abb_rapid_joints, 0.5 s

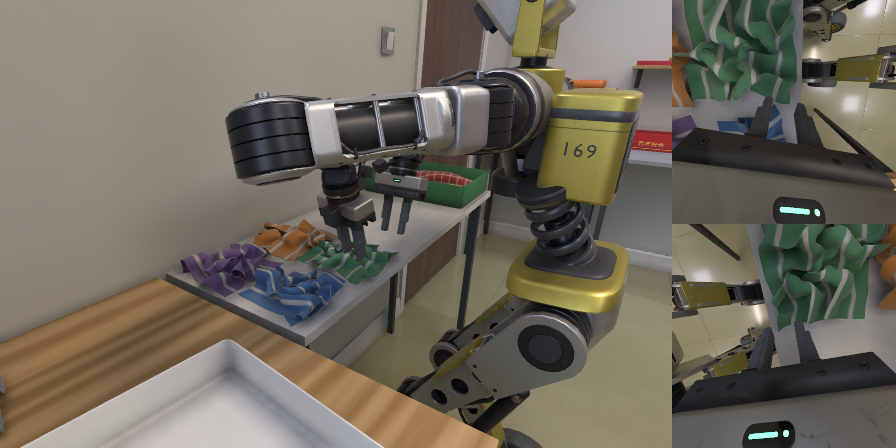R joints 85 20 -102 124 -105 66 13, 276 27 74, -1 26 -97, 100 6 0, 30. L joints 86 69 -105 137 -97 66 -34, 277 183 73, -5 -25 -97, -98 21 0, 31. Torso joints 338. Base. Camera -150 805 413, 57 -74 -35, -79 -61 1
T_ROB_R: MoveAbsJ [85.5,19.9,-102.5,123.8,-104.8,66.4,12.5], vmax, fine, tool0;
T_ROB_R: g_MoveTo 29.8;
T_ROB_L: MoveAbsJ [85.7,68.7,-104.8,137.4,-96.9,66.2,-34.1], vmax, fine, tool0;
T_ROB_L: g_MoveTo 31.3;
Set_torso [338.5];
Set_base [0.0,0.0,0.0];

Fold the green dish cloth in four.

T_ROB_R: MoveAbsJ [84.8,19.3,-104.6,122.9,-106.7,64.6,12.8], vmax, fine, tool0;
T_ROB_L: MoveAbsJ [83.7,67.9,-106.0,136.4,-99.0,64.2,-34.6], vmax, fine, tool0;
